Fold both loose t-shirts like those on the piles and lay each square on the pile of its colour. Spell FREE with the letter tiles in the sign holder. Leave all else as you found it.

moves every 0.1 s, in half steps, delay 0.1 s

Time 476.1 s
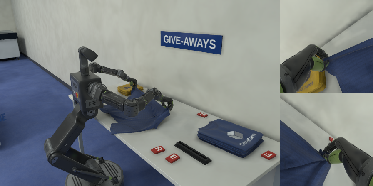C520 R542691661517598511583479552000t517546622i522560626m504557626r487550622l473552609e475648575 L475690797517598512421521442000t516453621i522442626m505445625r488450622l472447610e375636802

hold
hold
hold
hold
R500498500 L500498500500500500500
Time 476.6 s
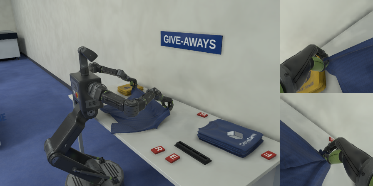C520 R542690661518598512583479552000t517546622i522560626m504557626r487550622l473552609e476648575 L475689797517598513421521442000t516453621i522442626m505445625r488450622l472447610e376636802

hold
hold
L496498502
hold
hold
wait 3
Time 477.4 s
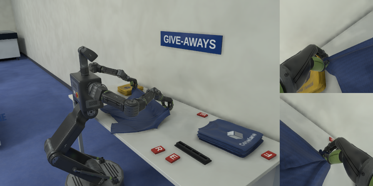C520 R542690661518598511583479552000t517545622i522560626m504557626r487550622l473552609e476648575 L476689796517598513421521442000t516453621i522442626m505445625r488450622l472447610e376636802

R508502503 L504500508
R517508510499500502500 L512504514
R525512513 L518506516
R530512517498500503500 L521508518
R531514518 L525508521
